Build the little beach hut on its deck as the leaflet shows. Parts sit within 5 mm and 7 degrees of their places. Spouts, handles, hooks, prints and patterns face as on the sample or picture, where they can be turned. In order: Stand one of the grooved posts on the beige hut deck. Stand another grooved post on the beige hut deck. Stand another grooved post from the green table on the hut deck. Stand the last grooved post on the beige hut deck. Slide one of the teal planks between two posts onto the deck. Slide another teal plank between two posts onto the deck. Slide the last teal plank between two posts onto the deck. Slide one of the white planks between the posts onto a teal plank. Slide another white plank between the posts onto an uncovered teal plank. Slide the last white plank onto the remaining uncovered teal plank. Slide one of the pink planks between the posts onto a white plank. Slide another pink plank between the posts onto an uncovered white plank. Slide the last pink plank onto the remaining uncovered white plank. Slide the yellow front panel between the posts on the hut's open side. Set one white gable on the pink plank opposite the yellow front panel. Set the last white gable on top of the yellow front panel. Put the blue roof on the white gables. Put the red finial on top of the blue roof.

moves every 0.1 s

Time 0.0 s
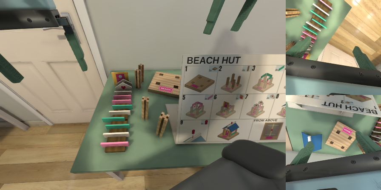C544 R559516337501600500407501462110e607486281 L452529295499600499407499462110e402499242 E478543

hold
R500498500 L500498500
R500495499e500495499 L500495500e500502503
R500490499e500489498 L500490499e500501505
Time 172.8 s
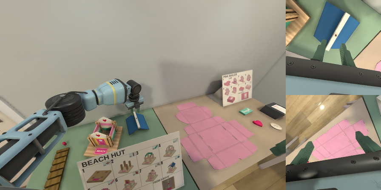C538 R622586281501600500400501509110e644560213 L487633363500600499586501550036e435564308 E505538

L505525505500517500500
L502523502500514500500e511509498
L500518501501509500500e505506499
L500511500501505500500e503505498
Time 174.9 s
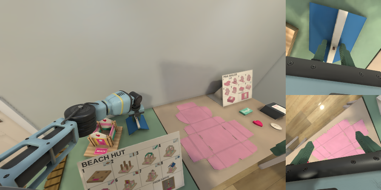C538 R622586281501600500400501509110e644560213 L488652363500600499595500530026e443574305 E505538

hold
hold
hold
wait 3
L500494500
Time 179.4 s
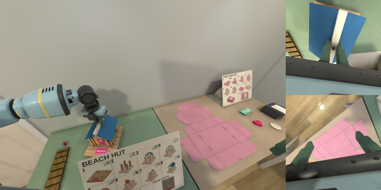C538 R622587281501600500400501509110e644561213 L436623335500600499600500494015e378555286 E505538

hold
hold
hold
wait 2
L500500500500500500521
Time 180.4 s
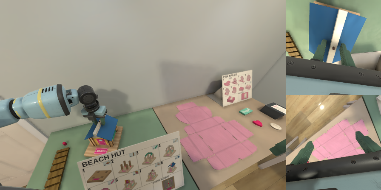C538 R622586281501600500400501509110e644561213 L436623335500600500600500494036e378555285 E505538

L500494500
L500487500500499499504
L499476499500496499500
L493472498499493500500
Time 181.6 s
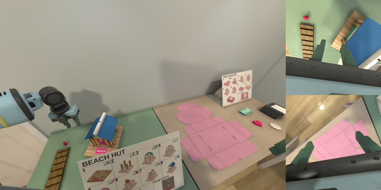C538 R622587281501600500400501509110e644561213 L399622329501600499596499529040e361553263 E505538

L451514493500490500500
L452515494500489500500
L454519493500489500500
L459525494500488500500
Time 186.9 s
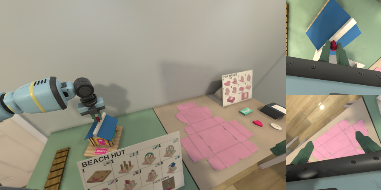C538 R622586281501600500400501509110e645560213 L436613335499600499589501546017e378551285 E505538

hold
L500501500500501500500
hold
L500502500
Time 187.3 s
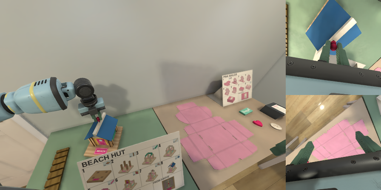C538 R622586281501600500400501509110e644560213 L436613335499600500589501545017e378552285 E505538

L500503500
L500505500
L500505501
L500505500
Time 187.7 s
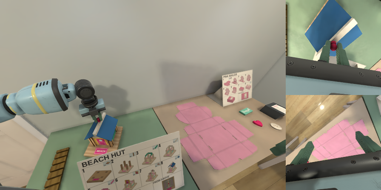C538 R622586281501600500400501509110e644560213 L436615335499600500589501545017e378552285 E505538

L500506500
L500507500
L500507500500501500500
L500508500
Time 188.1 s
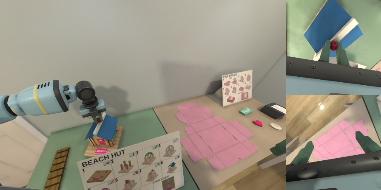C538 R622586281501600500400501509110e644561213 L436617335500600500590500545017e378553286 E505538

L500508500500500500500
L500500500
hold
hold
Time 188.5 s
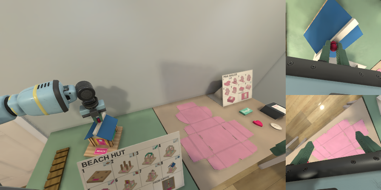C538 R622586281501600500400501509110e644560213 L436617335500600500589500545017e378553285 E505538

hold
hold
hold
L500499500500500500523
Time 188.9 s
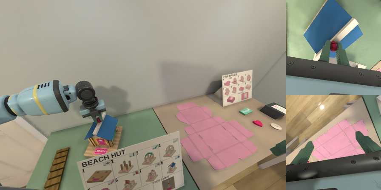C538 R622586281501600500400501509110e644560213 L436617335500600500589500545017e378553285 E505538

hold
hold
hold
L500499500
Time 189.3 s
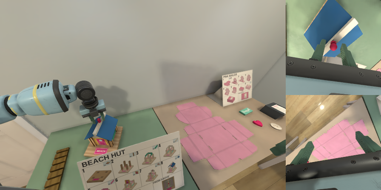C538 R622586281501600500400501509110e644560213 L436617335500600500589500545040e378553285 E505538

L500494500
L500485500
L500472499
L494465498500500500520
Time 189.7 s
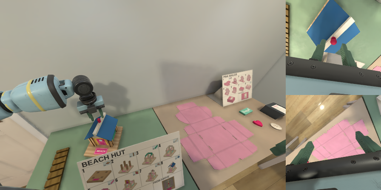C538 R622586281501600500400501509110e644560213 L436608335500600500589500545040e377551285 E505538

L478468496
L462477494
L451485491
L448490491e475495466
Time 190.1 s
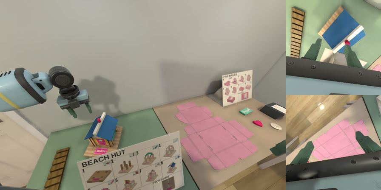C538 R622586281501600500400501509110e645561213 L419599332500600500589500545060e369548276 E505538

L446493491
L451497491
L462508493
L475517496
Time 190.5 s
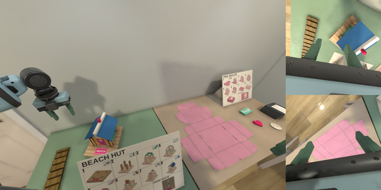C538 R622586281501600500400501509110e645561213 L400600328500600500589500545060e361548262 E505538

L489518498
L497514500
L501507500
L501502500
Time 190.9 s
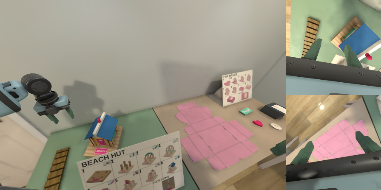C538 R622586281501600500400501509110e644560213 L398604328500600500589500545060e360549260 E505538

hold
hold
hold
hold
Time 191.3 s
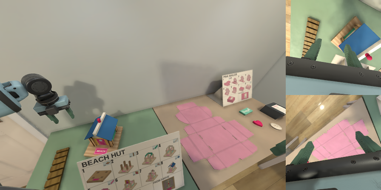C538 R622586281501600500400501509110e644560213 L398604328500600500589500545060e360549261 E505538

hold
hold
hold
hold
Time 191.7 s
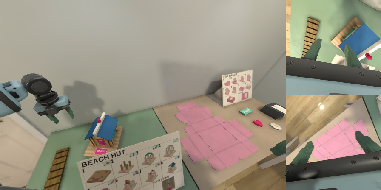C538 R622586281501600500400501509110e644560213 L398604328500600500589500545060e360549261 E505538

done
